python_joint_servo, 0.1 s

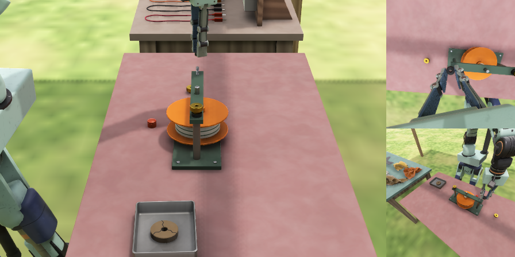R joints -36 41 9 80 -6 60 21, 464 384 198, 0 0 -100, 41 -91 -1, 23. Torso joints 395. Base. Camera 570 -1074 805, -7 86 -50, 100 8 -1
arm.servo_j([-0.624, 0.710, 0.152, 1.388, -0.108, 1.052, 0.375])
arm.gripper.move(0.023)
torso.move(0.395)
base.move(0.000, 0.000, 0.000)

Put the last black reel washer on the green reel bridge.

arm.servo_j([-0.583, 0.690, 0.181, 1.460, -0.131, 1.003, 0.303])
arm.gripper.move(0.000)
